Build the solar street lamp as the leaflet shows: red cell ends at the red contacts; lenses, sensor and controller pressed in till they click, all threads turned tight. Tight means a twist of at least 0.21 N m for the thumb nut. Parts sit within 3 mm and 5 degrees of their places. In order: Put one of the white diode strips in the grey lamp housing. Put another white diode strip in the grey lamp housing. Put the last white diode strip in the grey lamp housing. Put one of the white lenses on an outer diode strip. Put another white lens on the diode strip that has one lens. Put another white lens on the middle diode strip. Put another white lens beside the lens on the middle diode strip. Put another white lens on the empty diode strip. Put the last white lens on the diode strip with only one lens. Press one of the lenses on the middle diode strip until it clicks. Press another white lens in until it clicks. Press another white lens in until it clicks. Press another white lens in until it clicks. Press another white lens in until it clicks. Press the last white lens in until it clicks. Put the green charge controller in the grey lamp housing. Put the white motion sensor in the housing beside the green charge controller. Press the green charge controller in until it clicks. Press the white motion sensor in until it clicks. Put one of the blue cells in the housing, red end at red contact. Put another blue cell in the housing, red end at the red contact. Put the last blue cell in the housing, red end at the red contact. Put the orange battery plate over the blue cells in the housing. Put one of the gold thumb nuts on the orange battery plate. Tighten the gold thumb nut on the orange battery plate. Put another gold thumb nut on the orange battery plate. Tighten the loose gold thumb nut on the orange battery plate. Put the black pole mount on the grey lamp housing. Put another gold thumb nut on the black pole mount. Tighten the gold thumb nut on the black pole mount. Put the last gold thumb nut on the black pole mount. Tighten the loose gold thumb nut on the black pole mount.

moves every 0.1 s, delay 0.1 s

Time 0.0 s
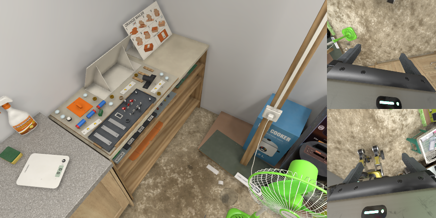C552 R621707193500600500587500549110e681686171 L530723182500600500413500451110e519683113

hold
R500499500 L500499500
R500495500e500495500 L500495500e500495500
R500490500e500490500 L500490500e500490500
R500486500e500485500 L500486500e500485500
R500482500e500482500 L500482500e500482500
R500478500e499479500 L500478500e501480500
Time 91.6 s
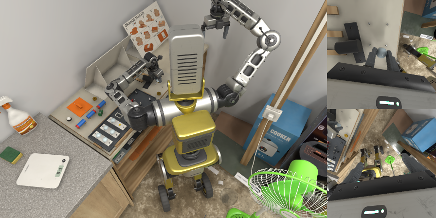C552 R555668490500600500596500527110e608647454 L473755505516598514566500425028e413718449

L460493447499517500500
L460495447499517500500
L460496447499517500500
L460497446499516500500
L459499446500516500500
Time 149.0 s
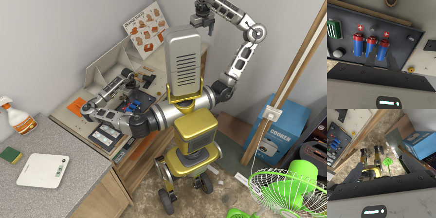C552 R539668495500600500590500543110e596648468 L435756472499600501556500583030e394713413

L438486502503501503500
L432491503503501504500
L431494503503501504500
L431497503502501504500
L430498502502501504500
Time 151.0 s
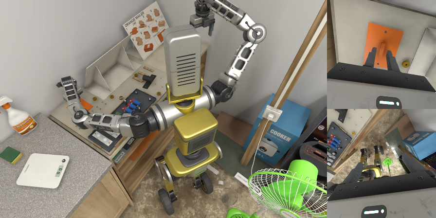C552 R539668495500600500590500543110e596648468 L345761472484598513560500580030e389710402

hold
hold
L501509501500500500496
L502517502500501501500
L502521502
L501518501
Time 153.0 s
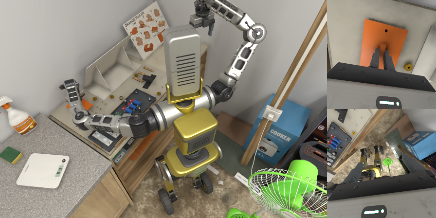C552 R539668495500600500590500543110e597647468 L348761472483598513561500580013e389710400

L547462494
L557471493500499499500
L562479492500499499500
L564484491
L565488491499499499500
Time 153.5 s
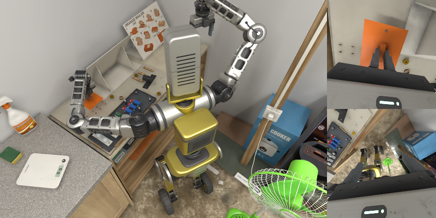C552 R539668495500600500590500543110e596648468 L375747469482598513559500580013e387706391

L565492491499498499500
L566495492
L567497492500499499500
L567501492500499499500e505501523
L565505492500499500500e508500530
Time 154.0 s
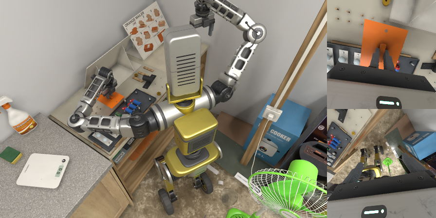C552 R539668495500600500590500543110e596647468 L410744466482598513557500582013e388706398

L559509493500499500500e510502532
L549513494e509498527
L531515496e507498518
L513514498500499499500e504502508
L503510500
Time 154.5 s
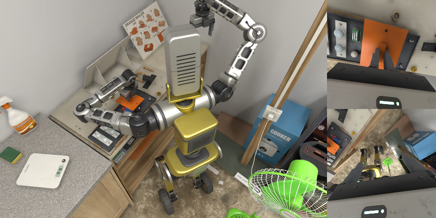C552 R539668495500600500590500543110e596648468 L435750464482598512556500583013e391707410

L501505500
L500503500
hold
hold
L500500500
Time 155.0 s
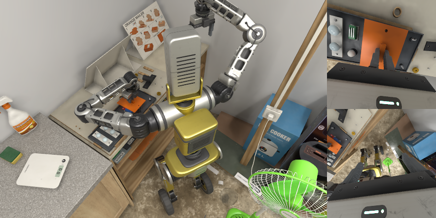C552 R539668495500600500590500543110e596648468 L435752464482598512556500583013e391707410

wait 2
L501502500499501500500
L501506499
L500510499
L500513500
L500514500
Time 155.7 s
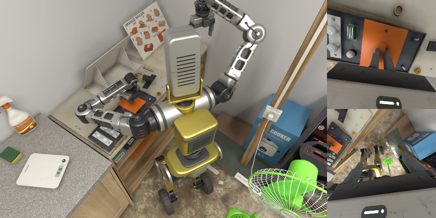C552 R539668495500600500590500543110e596648468 L435756464483598512557500582013e392709409

L500512500
L500507500
hold
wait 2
L500502500500500500527
L500500500
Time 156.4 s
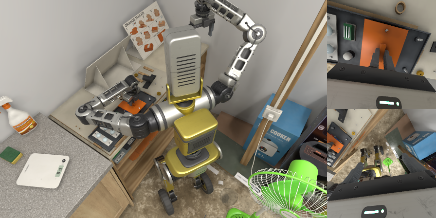C552 R539668495500600500590500543110e596648468 L435759464483598512557500583013e392711409

L500499500
L500496501
L496490503
L488485508499498499500
L471486520497494496500
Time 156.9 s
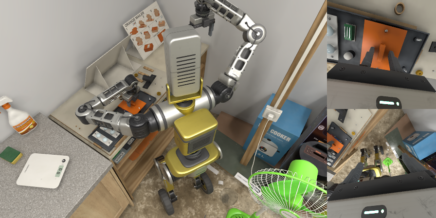C552 R539668495500600500590500543110e596648468 L433755466483598511556500583040e391709409

L456490532496491494500
L448496539496489492500
L446501540496489492500
L448508538497489493500
L454515534498490494500
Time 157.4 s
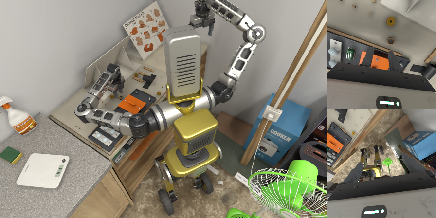C552 R539668495500600500590500543110e596648468 L408753482495600502540500591040e393708413

L469519523499494496500
L485519512500497498500
L495514504500499500500
L499508501
L500504500
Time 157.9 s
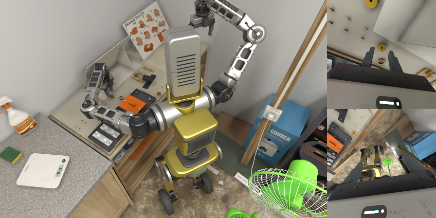C552 R539668495500600500590500543110e596648468 L397762490501600500533500595040e395711418

L501502500
hold
hold
hold
L501509501e501500501
L501518501
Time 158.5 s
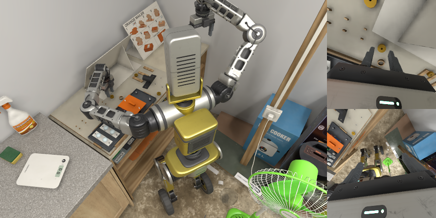C552 R539668495500600500590500543110e596648468 L397763490500600501533499595040e395711418

L501521501500501500500
L501518500
L500510500
hold
hold
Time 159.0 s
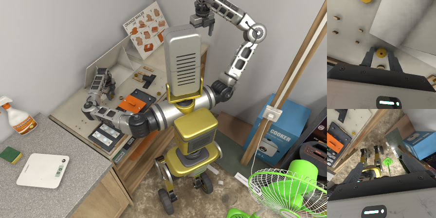C552 R539668495500600500590500543110e597647469 L397771490500600500533500594040e396714418

hold
L500500500500500500460
hold
hold
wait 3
L501490500500499500500
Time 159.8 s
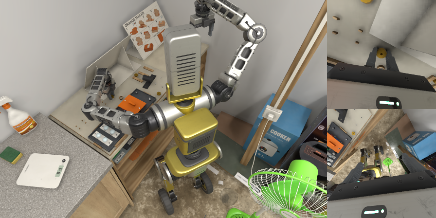C552 R539668495500600500590500543110e597647469 L397771490500600500533500594026e396714418

L503478498500497500500
L511462492500490500500
L521454484500481500500
L533459474500471500500
L542471467499463499500
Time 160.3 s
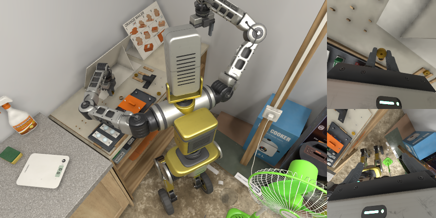C552 R539668495500600500590500543110e597647469 L404754486500600501513499599026e393708413

L543486467500461499500
L539499471500465499500
L526509480499477499500
L512512490499488499500
L504511497
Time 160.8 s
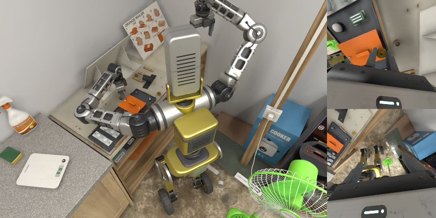C552 R539668495500600500590500543110e597647469 L423751472500600501458499591026e391709408

L501507500
hold
L501501500
L500501500
hold
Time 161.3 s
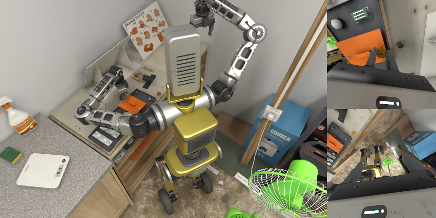C552 R539668495500600500590500543110e597647469 L423754472500600501456499590026e391710408

L500500500
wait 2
L501501500
L501504500
L501507499499500501500
L500508500
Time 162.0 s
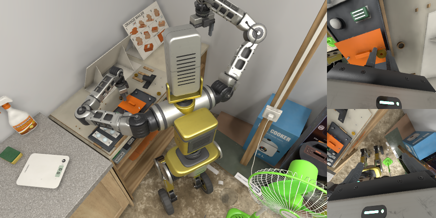C552 R539668495500600500590500543110e597647469 L424755472500600500456500590026e391711408

L500509500500500500500
L500509500
L500506500
hold
hold
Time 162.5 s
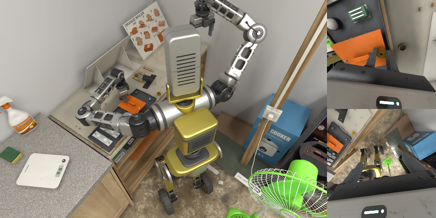C552 R539668495500600500590500543110e597647469 L424759472500600500456500590026e391712408

L500502500500523500500
L500502500500547500500e499497499
L500502500500556500500
L500502500500557500500
L500502500500557500500
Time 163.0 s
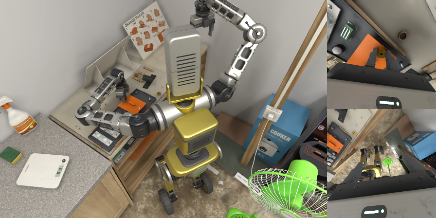C552 R539668495500600500590500543110e597648468 L424759472500600500539500592025e391711408

L500502500500557501500
L500502500500558501500
L500502500500558500500e500495501
L500502500499557500500
L500502500499557500500
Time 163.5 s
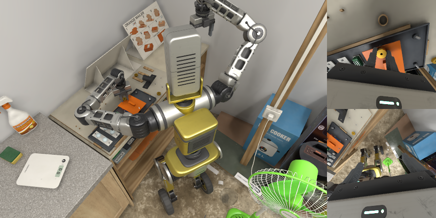C552 R539668495500600500590500543110e596648468 L424759472500600500598500521025e391709408

L500502500500557500500
L500502500500557500500
L500502500500558501500
L500502500500558501500
L500502500500557500500
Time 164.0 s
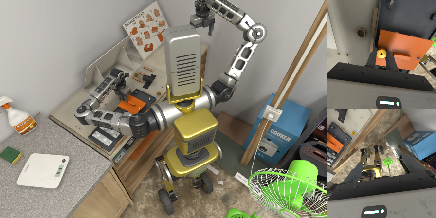C552 R539668495500600500590500543110e596648468 L424759472500600500567500425025e391709408

L500502500500557500500
L500502500500558501500
L500502500500558501500e500495501
L500502500500557500500
L500502500500557500500
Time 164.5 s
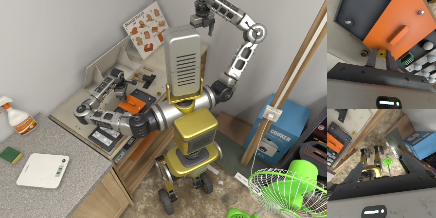C552 R539668495500600500590500543110e596648468 L424759472500600500468500405025e391708408

L500502500500557501500
L500502499500557501500
L500502500500558500500
L500502500499558500500
L500502500499557501500
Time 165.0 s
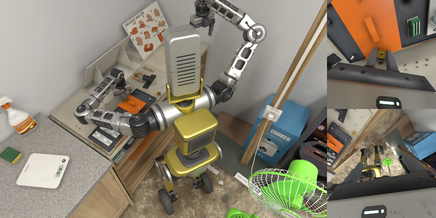C552 R539668495500600500590500543110e596648468 L424759472500600501400500492025e391708408

L500502500499553501500
L500502500500534500500
L500501500500513500500
hold
hold
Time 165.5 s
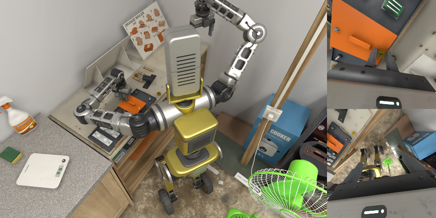C552 R539668495500600500590500543110e596648468 L424759472500600500405500532025e391708408

L500502500500476500510e500498500
L500502500500451500508
L500502500500440500500
L500500500500439500500
L500499500500440500500
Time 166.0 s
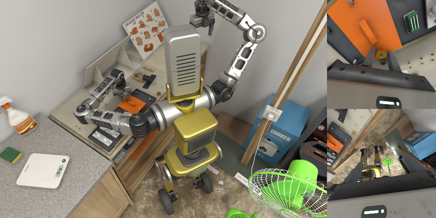C552 R539668495500600500590500543110e597647469 L424759472500600500412500453035e391708408

L500499500500440500500
L500500500500440500500e500500500
L500500500500440500500
L500500500500440500500
L500500500501439500500
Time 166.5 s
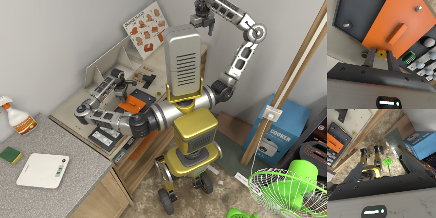C552 R539668495500600500590500543110e597647469 L424759472500600500503500400033e391709408

L500500500501439500500
L500500500500440500500e500498501
L500500500500440500500
L500500500500440500500
L500500500501440500500
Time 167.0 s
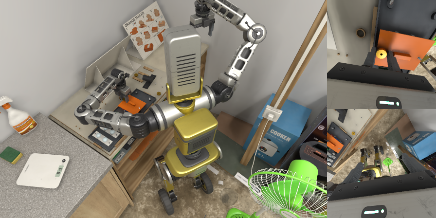C552 R539668495500600500590500543110e596648468 L424759472500600500592500460033e391709408

L500500500501440500500
L500500500500440500500
L500500500500440500500
L500500500500439500500
L500500500500439500500e500499500
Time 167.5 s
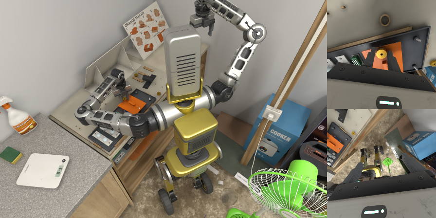C552 R539668495500600500590500543110e596648468 L424759472499600500576500565033e391711408

L500500500500440500500
L500500500501440500500
L500501500500440500500
L500500500500440500500
L500500500500440500500
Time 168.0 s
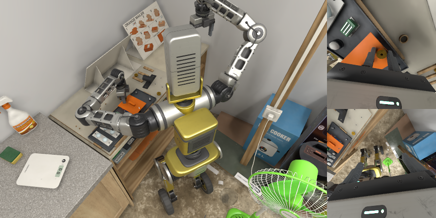C552 R539668495500600500590500543110e597647469 L424759472500600500474500597033e391712408

L500500500500444500500
L500500500500464500500
hold
hold
hold
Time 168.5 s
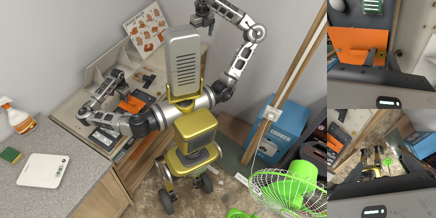C552 R539668495500600500590500543110e597647469 L424759472499600500428500570033e392713408

L500500500500525500467
L500500500500550500500e499496499
L500500500500559500500
L500500500500560500500
L500500500500560500500
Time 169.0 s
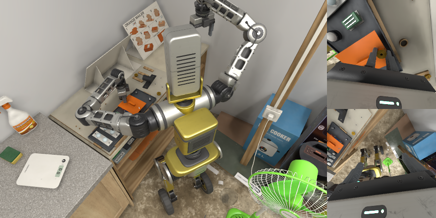C552 R539668495500600500590500543110e597647469 L424759472500600500500500600025e391711408

L500500500500560500500
L500500500500561500500
L500500500500561500500e499496499
L500500500500560500500
L500500500500560500500
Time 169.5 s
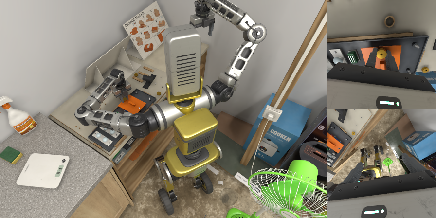C552 R539668495500600500590500543110e597647469 L424759472500600500590500543025e391710408

L500500500500560501500
L500500500500560501500
L500500500500561500500
L500500500500561501500
L500500500500560501500e500496501
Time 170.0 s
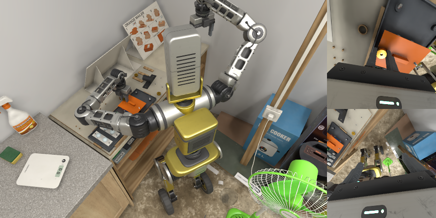C552 R539668495500600500590500543110e597647469 L424759472500600500570500429025e391710408

L500500500500560500500
L500500500500560500500
L499500500500561501500
L500500500500561501500
L500500500500560500500
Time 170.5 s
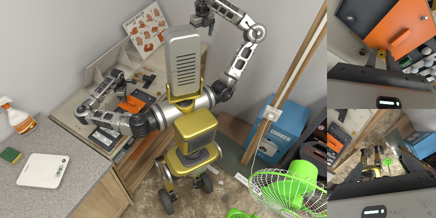C552 R539668495500600500590500543110e597647469 L424759472500600500477500403025e391709408

L500500500500560500500
L500500500500560501500e500495501
L500500500500560500500
L500500500500561500500
L500500500500561501500
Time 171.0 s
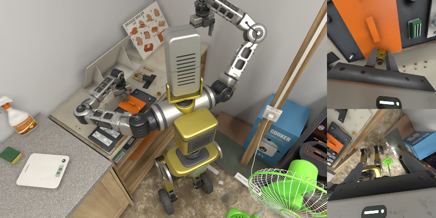C552 R539668495500600500590500543110e597647469 L424759472500600500401500490025e391708408

L500500500500556501500
L500500500500535500500
L500500500500513500500
hold
hold
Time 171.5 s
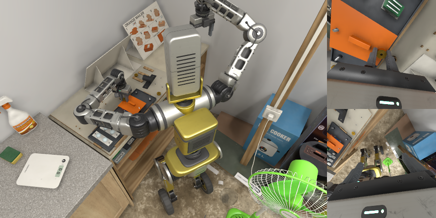C552 R539668495500600500590500543110e597647469 L424759472500600500405500532025e391708408

L500500500500475500510
L500500500500450500508
L500500500500441500500
L500500500500440500500e501498502
L500500500500440500500
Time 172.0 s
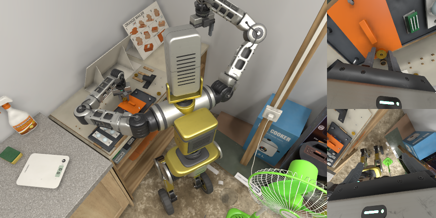C552 R539668495500600500590500543110e597647469 L424759472500600500417500444033e391708408

L500499500500440500500
L500500500500439500500
L500500500500439500500
L500500500500440500500
L500500500500440500500
